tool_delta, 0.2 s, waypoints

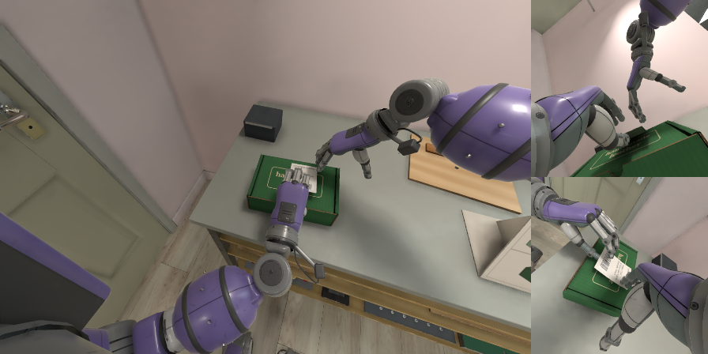R 201 410 328, 20 98 -6, -90 21 39, 96, tips 15 -12 123, 21 106 124, 4 106 125, -13 106 121. L 92 416 285, 29 52 80, -5 85 -53, 25, tips 15 -26 124, 21 -66 126, 4 -66 125, -13 -67 121. Base. Head 18 53. Camera 1335, 0 80 60, 100 0 0

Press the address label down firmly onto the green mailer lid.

R504518510500500500500t500500500i500500500m499501501 L500506502500500500501t501500501m500500500r500501500 B500500500
